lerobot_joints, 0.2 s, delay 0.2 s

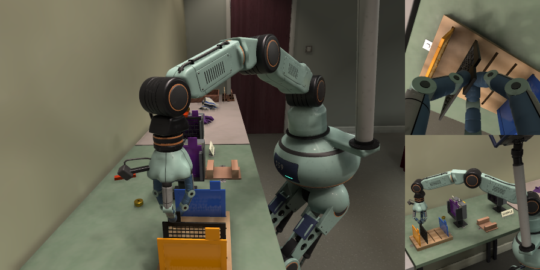R joints -27 52 45 -3 72 144, 588 311 893, 2 4 -100, -44 -90 -4, 1, tips 0 -11 146, 7 4 145, -6 4 145. Torso joints 217. Base. Camera 693 779 1222, -34 -89 -31, -93 37 -4
{"j1.pos": -26.9, "j2.pos": 52.4, "j3.pos": 45.2, "j4.pos": -3.4, "j5.pos": 71.6, "j6.pos": 143.6, "grip.pos": 1, "thumb_x.pos": 0.0, "thumb_y.pos": -11.0, "thumb_z.pos": 145.8, "index_x.pos": 6.8, "index_y.pos": 4.4, "index_z.pos": 144.8, "middle_x.pos": -5.7, "middle_y.pos": 4.3, "middle_z.pos": 145.5, "t1.pos": 216.6, "forward.pos": 0.0, "left.pos": 0.0, "turn_left.pos": 0.0}

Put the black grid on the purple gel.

{"j1.pos": -26.9, "j2.pos": 49.7, "j3.pos": 43.5, "j4.pos": -3.3, "j5.pos": 75.9, "j6.pos": 143.4, "grip.pos": 0, "thumb_x.pos": 0.0, "thumb_y.pos": 1.9, "thumb_z.pos": 139.6, "index_x.pos": -5.7, "index_y.pos": -3.6, "index_z.pos": 136.5, "middle_x.pos": 7.7, "middle_y.pos": -4.8, "middle_z.pos": 136.2, "t1.pos": 216.7, "forward.pos": 0.0, "left.pos": -0.1, "turn_left.pos": 0.0}
